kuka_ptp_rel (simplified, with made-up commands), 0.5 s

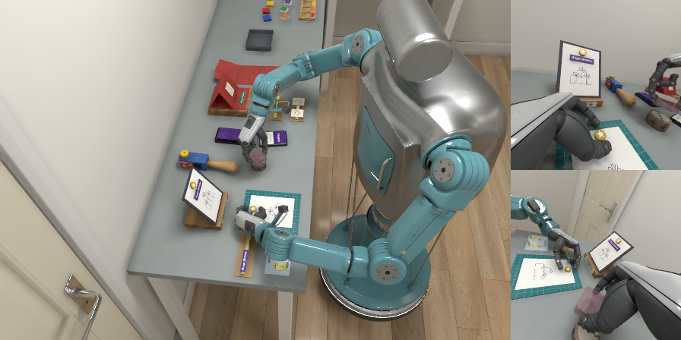R joints 33 45 -28 123 55 -74 30, 453 -163 86, -11 27 -96, 92 39 0, 27, tips 15 17 124, 15 72 125, 6 45 63. L joints 34 13 -30 81 72 -56 10, 507 -16 17, -33 -75 -57, -92 40 0, 20, tips 15 -22 124, 15 -70 126, 7 -44 72. Torso joints 282. Base. Camera 632 724 1157, -12 -61 -78, -97 25 -5

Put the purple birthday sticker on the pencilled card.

R: GRIP(11.2)
L: PTP_REL {A1 2.65, A2 3.99, A3 3.63, A4 -2.14, A5 5.80, A6 -4.43, A7 -3.50}
L: GRIP(13.4)
L: SET_thumb({thumb_x 0.0, thumb_y -3.1, thumb_z 0.0})
L: SET_index({index_x 0.0, index_y 3.9, index_z -1.0})
L: SET_middle({middle_x -0.9, middle_y 0.5, middle_z 1.4})
